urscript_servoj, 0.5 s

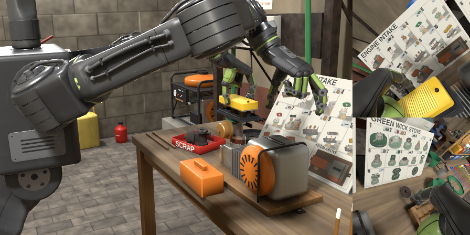R joints 118 35 -108 89 -104 98 -79, 562 -245 262, 0 0 -100, 60 -80 0, 96, tips 15 -9 124, 23 102 125, 6 103 125, -10 41 66, -21 39 60. L joints 95 17 -79 86 58 -89 67, 573 15 228, 1 1 -100, -100 -1 -1, 50, tips 15 -12 124, 23 -77 125, 6 -78 126, -10 -43 56, -22 -41 51. Torso joints 424. Base. Camera 6 -954 474, 35 90 -26, 93 -37 -4
servoj([2.0565, 0.6068, -1.8787, 1.5503, -1.8095, 1.7054, -1.3705]) # right
rq_move(0) # right
set_thumb([0.015, -0.009, 0.124]) # right
set_index([0.023, 0.102, 0.125]) # right
set_middle([0.006, 0.103, 0.125]) # right
set_ring([-0.010, 0.041, 0.066]) # right
set_little([-0.021, 0.039, 0.060]) # right
servoj([1.6536, 0.2900, -1.3855, 1.5032, 1.0210, -1.5483, 1.1749]) # left
rq_move(121) # left
set_thumb([0.015, -0.012, 0.124]) # left
set_index([0.023, -0.077, 0.125]) # left
set_middle([0.006, -0.078, 0.126]) # left
set_ring([-0.010, -0.043, 0.056]) # left
set_little([-0.022, -0.041, 0.051]) # left
set_torso([0.424])
set_base([0.000, 0.000, 0.0000])

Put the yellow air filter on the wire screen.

servoj([2.0561, 0.6074, -1.8789, 1.5515, -1.8099, 1.7050, -1.3695]) # right
set_index([0.023, 0.103, 0.125]) # right
set_ring([-0.010, 0.041, 0.065]) # right
set_little([-0.021, 0.039, 0.059]) # right
servoj([1.7076, 0.2826, -1.3719, 1.4960, 1.0678, -1.5811, 1.1670]) # left
rq_move(81) # left
set_thumb([0.015, -0.007, 0.124]) # left
set_index([0.023, -0.087, 0.126]) # left
set_middle([0.006, -0.086, 0.126]) # left
set_ring([-0.010, -0.042, 0.060]) # left
set_little([-0.022, -0.040, 0.055]) # left
set_base([0.000, 0.000, -0.0005])
